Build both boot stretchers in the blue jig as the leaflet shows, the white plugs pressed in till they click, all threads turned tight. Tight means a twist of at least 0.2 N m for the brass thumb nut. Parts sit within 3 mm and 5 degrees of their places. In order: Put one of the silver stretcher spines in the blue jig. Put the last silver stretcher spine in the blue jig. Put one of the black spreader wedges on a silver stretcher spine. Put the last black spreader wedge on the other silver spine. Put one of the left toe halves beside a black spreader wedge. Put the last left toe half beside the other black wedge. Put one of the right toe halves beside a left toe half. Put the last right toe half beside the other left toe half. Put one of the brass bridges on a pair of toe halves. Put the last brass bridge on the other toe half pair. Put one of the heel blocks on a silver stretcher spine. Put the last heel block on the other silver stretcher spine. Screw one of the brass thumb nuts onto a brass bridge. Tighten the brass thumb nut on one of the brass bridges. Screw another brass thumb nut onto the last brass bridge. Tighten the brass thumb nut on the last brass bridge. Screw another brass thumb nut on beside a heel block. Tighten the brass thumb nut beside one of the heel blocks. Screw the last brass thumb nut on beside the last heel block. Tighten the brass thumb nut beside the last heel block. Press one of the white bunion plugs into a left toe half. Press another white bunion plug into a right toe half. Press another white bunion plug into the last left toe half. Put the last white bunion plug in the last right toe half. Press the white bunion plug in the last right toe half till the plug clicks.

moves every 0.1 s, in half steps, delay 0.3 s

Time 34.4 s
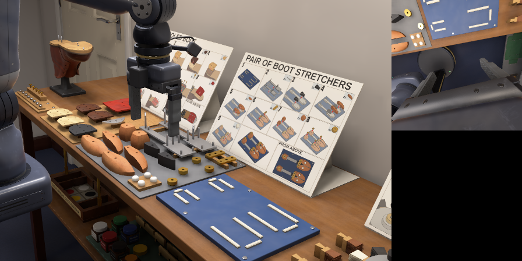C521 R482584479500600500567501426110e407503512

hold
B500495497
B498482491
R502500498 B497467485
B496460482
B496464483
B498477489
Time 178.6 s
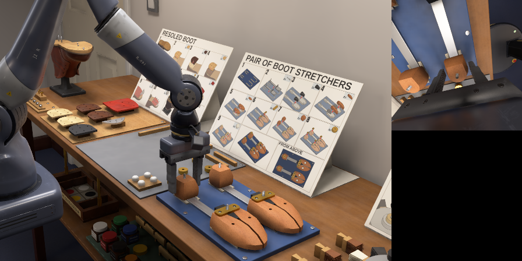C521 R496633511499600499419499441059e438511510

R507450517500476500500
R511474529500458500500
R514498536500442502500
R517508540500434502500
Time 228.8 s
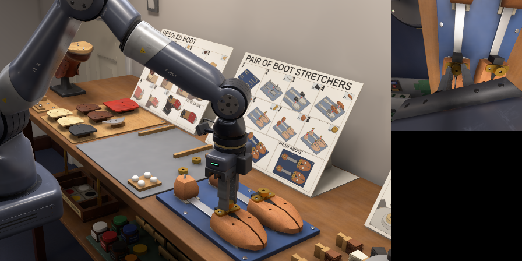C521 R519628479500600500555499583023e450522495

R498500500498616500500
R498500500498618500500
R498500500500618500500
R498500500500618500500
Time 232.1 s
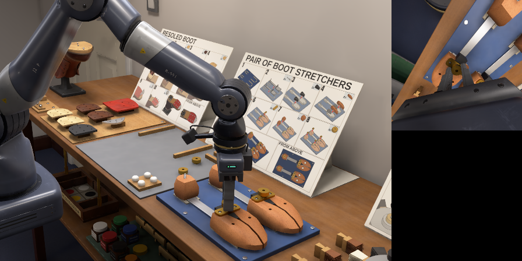C521 R519628479500600501499499600023e450522495

R500500500500492500500
R498500500500452500500
R498498500500412500500
R498498500500390500500
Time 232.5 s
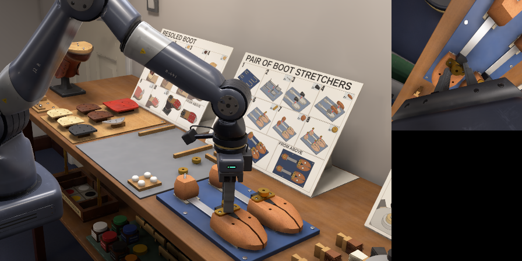C521 R519629479500600501499499600033e451522495

R498498500502386500500
R498498500502386500500
R498498500500388500500
R498498500500386498500
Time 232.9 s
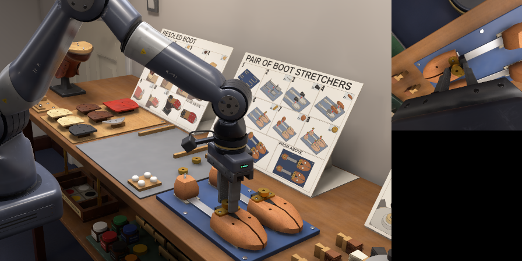C521 R519629479500600501438499578033e451522495

R498500500500386500500
R498498500500386500500
R500498500500386500500
R498498500500388500500
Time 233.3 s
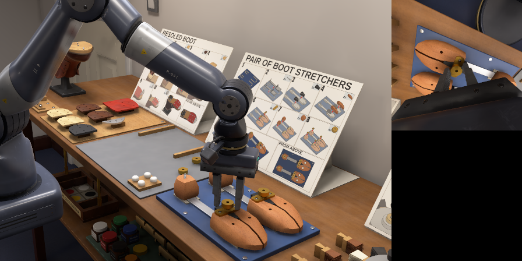C521 R519629479499600502400499506033e451522495

R498500500500388500500
R498500500500386500500
R500498500500386500500
R500498500500386500500
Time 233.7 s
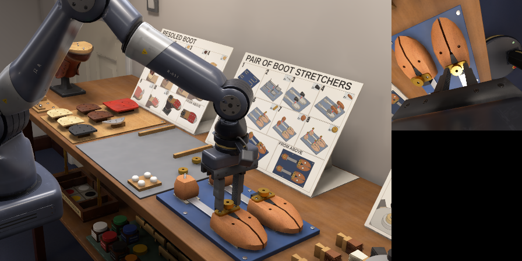C521 R519629479498600501429499430033e451522495

R498498500500386500500
R498498500500386500500
R500498500500388500500
R500500498500386500500
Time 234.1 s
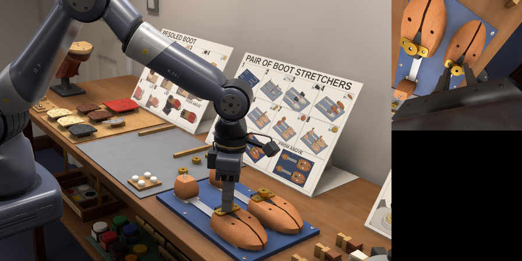C521 R519628479498600500506500400033e451522495

R498500498500386500500
R498498500500388500500
R498498500500386500500
R498498500500386500500
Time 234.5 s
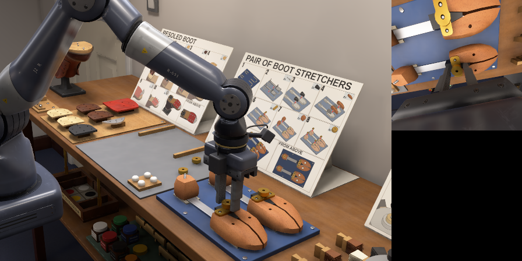C521 R519629479499600499578500438033e451522495

R498498500500386500500
R498498500500386500500
R498500500500394500500
R500500500500432500500
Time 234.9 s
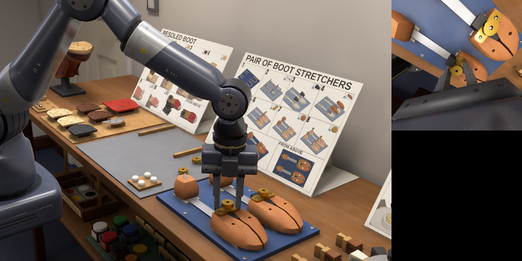C521 R519628479500600499596500528033e450521495

hold
R498498500500496500500
hold
hold
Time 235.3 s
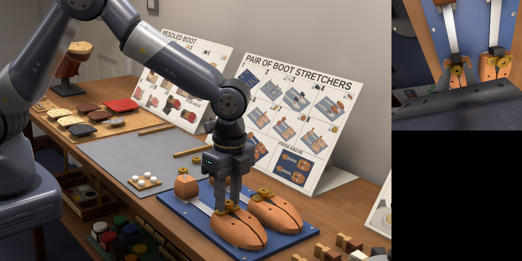C521 R519628479500600500570500571033e450522495

R500500500500500500467
hold
hold
hold
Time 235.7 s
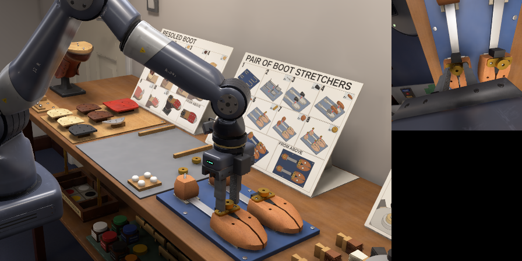C521 R519628479500600500570500571030e450522495

R498498500500508498500
R498498500500548498500
R498498500500590500500
R498498500500608500500
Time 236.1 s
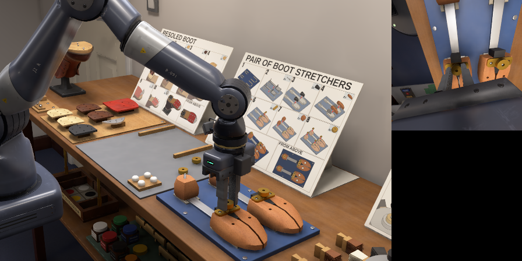C521 R519628479501600500571500570023e450521495

R498498500500612500500
R498498500500612500500
R500498500500614500500
R500498500500614500500
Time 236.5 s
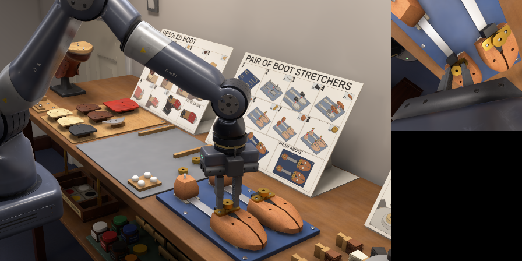C521 R519628479500600499600500504023e450522495

R500498500500614500500
R500498500500612500500
R500498500500614500500
R498498500500614500500
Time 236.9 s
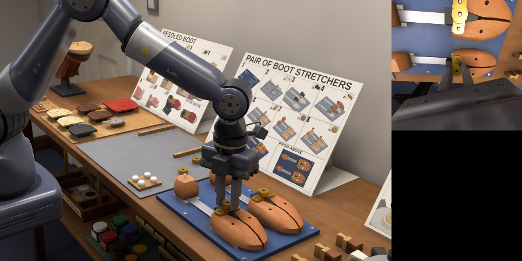C521 R519628479499600500569501427023e451522495

R498500500498614500500
R498498500500614500500
R498500500500612500500
R498500500500612500500
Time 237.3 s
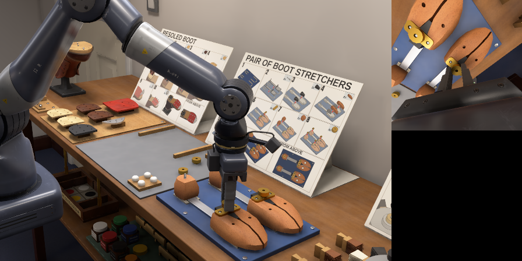C521 R519629479498600500491500400023e451522495

R498500500500612500500
R498500500500614500500
R498500500500614502500
R498500500500612502500
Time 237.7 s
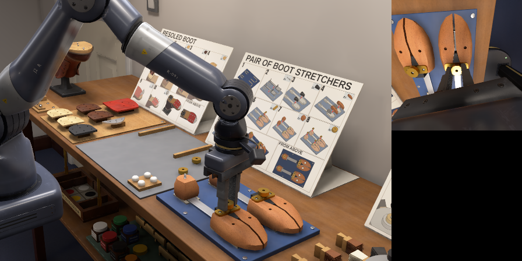C521 R519629479499600501420500440023e451522495

R498500500500614500500
R498500500500614500500
R498500500500614502500
R498500500500614502500
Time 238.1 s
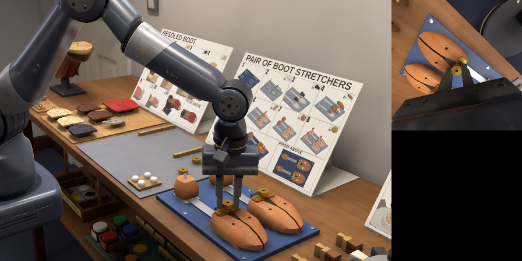C521 R519629479500600502402499520023e451522495

R498500500500612500500
R498500500500612500500
R498500500500606500500
R498500500500566500500
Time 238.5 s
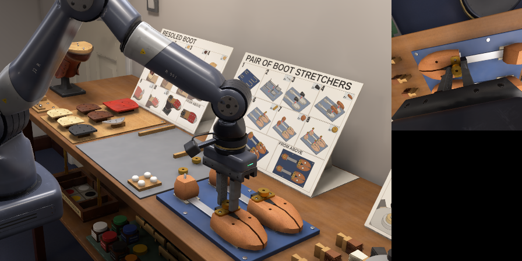C521 R519629479501600501450499587023e450522495

R498500500500526500500
hold
hold
R498500500500500500510
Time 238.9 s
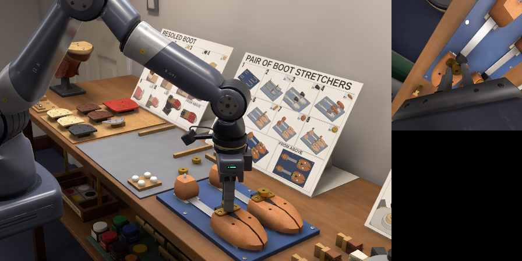C521 R519629479501600501499499600023e450522495

hold
hold
R498498500
R498498500500492500500
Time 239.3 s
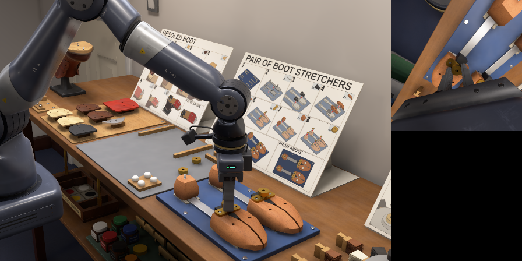C521 R519629479501600501499499600033e450522495

R500498500500452500500
R500498500500410500500
R498498500500392500500
R498498500500388500500
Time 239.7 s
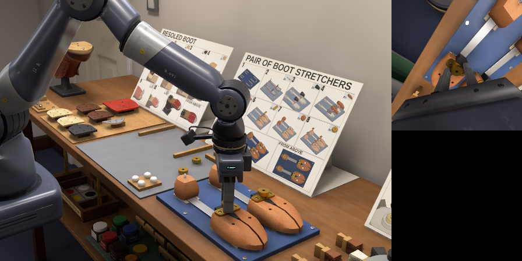C521 R519629479501600501484499599033e450522495

R498498500500388500500
R498498500500388500500
R500498500500388500500
R500498500500388500500
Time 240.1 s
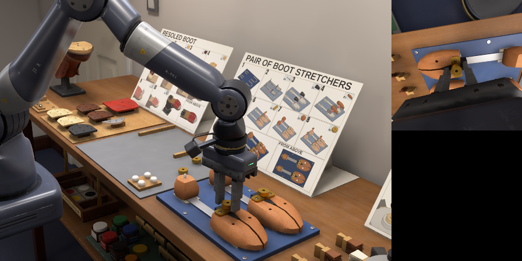C521 R519629479500600501417499555033e451522495

R498500500500386500500
R498500500500384500500
R498498500500386500500
R500498500500386500500
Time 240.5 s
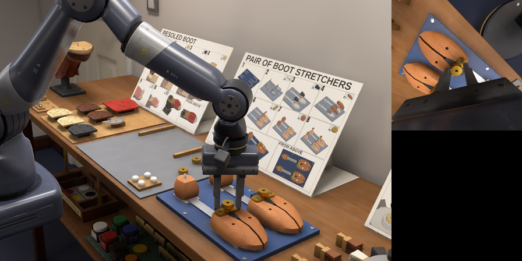C521 R519629479499600501403499475033e451522495

R500498500500388500500
R498498500500388500500
R498498500500386500500
R498498500500386500500
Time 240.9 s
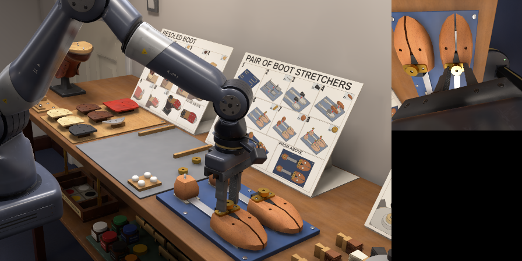C521 R519629479498600500465500406033e451522495

R500500500500386500500
R500500500500388500500
R498498500500388500500
R498498500500386500500
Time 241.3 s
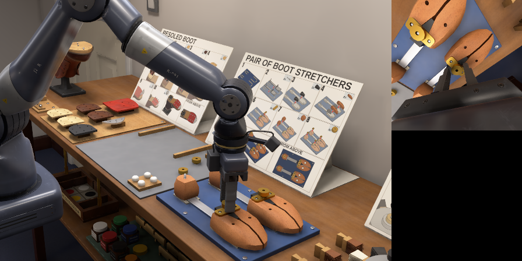C521 R519628479499600500537500407033e451522495

R498498500500388500500
R500498500500386500500
R500498500500386500500
R498500500500386498500
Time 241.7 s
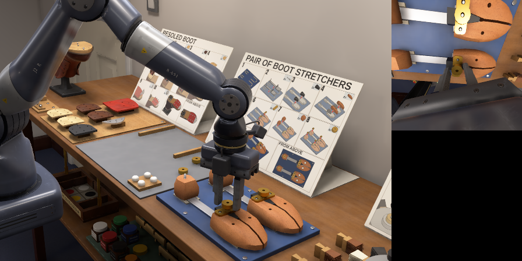C521 R519628479499600499597501476033e451522495

R498500500500386498500
R498498500500394500500
R498498500500434500500
hold
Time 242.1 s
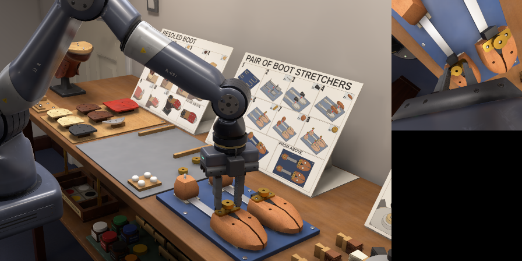C521 R519628479501600500588500548033e450521495

hold
R500500500500500500500
hold
R498498500500500500467
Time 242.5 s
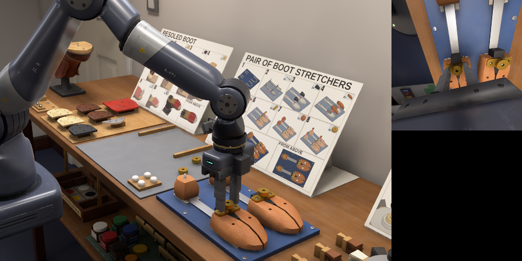C521 R519628479501600500570500572033e450521495

R498498500
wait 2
R500500500500508500500
R500500500500548500500
R500500500500590500500
